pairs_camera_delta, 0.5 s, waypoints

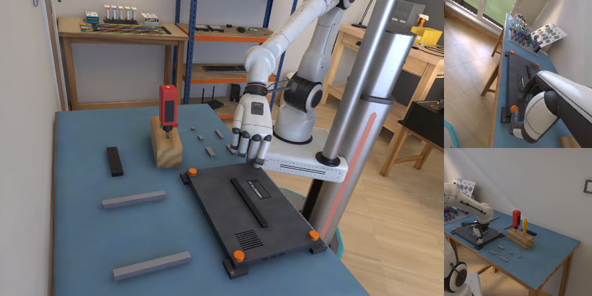R 92 42 926, -13 85 52, -2 52 -85, 13, tips 24 42 154, 25 91 156, 9 62 105, -14 56 92, -30 55 83. Base. Camera 1345, 13 -84 -52

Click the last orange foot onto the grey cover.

position x=-1 y=+14 z=-16 rotation rx=+0.1 ry=+0.0 rz=-0.1 grip=-1 thumb thumb_x=+0 thumb_y=+0 thumb_z=+0 index index_x=-1 index_y=+0 index_z=+0 middle middle_x=+0 middle_y=+0 middle_z=+0 ring ring_x=+0 ring_y=+1 ring_z=+1 little little_x=+0 little_y=+1 little_z=+1 | base forward=+0 left=+0 turn_left=+0.0
